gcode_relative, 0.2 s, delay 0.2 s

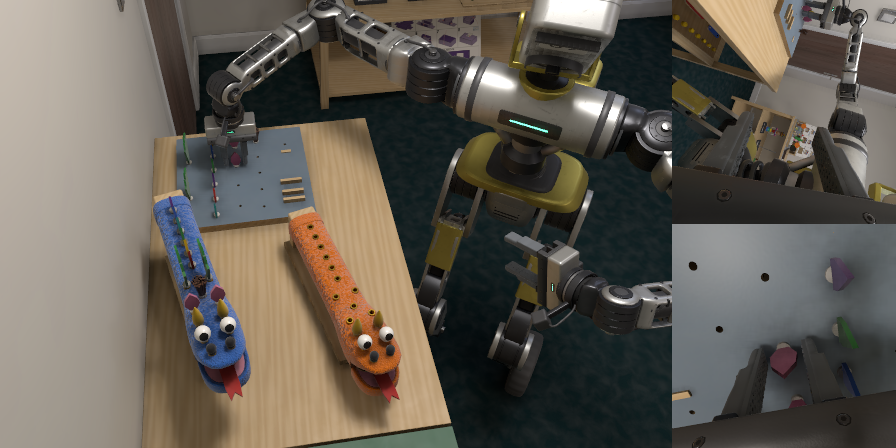R 208 -621 42, 0 -1 -100, 58 -81 0, 33. L 329 57 202, -44 -84 -31, -15 -27 95, 56. Base. Camera 1109 84 1107, -59 -28 -76, -44 90 1

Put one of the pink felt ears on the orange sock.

T1 G91 G1 X0.2 Y0.1 Z3.6 A0.0 B0.0 C0.0 S0.0
